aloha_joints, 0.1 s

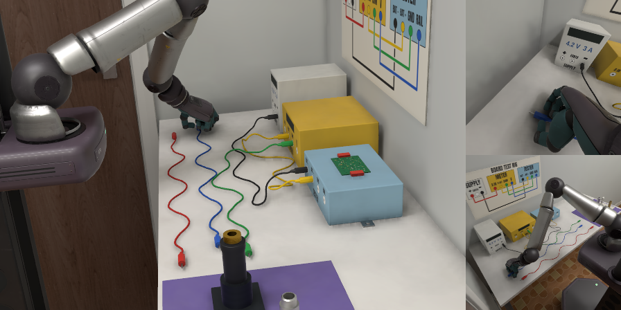R joints -21 68 50 104 53 -51 -26, 370 466 5, -8 42 -90, 100 5 -6, 12, tips 17 28 106, 17 66 108, 6 43 74, -10 40 66, -21 40 59. Torso joints 684. Base. Camera 343 -1234 608, 6 92 -38, 99 -10 -7
[-0.369, 1.189, 0.865, 1.819, 0.921, -0.896, -0.459, 0.12, 0.017, 0.028, 0.106, 0.017, 0.066, 0.108, 0.006, 0.043, 0.074, -0.010, 0.040, 0.066, -0.021, 0.040, 0.059, 0.684, 0.000, 0.000, 0.000]

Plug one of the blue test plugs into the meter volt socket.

[-0.396, 1.219, 0.840, 1.824, 0.827, -0.955, -0.391, 0.12, 0.017, 0.027, 0.107, 0.017, 0.067, 0.108, 0.006, 0.044, 0.074, -0.010, 0.040, 0.066, -0.021, 0.040, 0.059, 0.684, 0.000, 0.000, 0.000]
